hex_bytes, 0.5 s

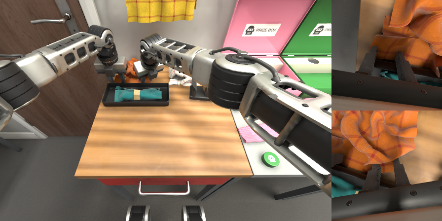R -84 426 511, -21 91 35, 87 0 50, 25. L -209 434 494, 0 100 9, 100 0 0, 38. Base. Head 0 52. Camera 1249, 0 79 62, 100 0 0

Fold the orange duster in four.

7F07EE82980A8027F9C4C800800800800800800A78800800800800800
